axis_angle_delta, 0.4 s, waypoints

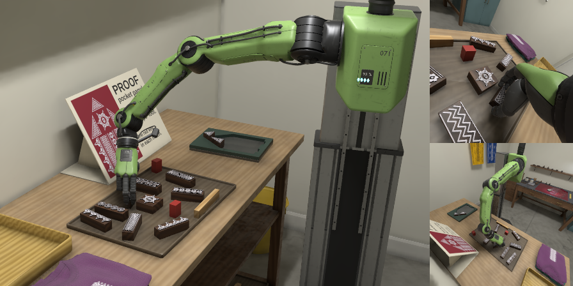R 148 -644 36, 0 1 -100, 98 22 0, 53, tips 15 13 124, 23 80 126, 6 81 126, -10 40 66. Base. Camera 1616 -117 854, -91 -17 -39, -20 98 3

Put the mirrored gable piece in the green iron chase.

position: 0.0 0.0 -0.1; rotation: -0.71 0.70 0.03 0.2; gripper: 4.4; thumb: 0.0 0.3 0.0; index: 0.0 -0.1 0.0; middle: 0.0 -0.2 0.0; ring: 0.0 0.0 0.0
base: 0.0 0.0 0.0
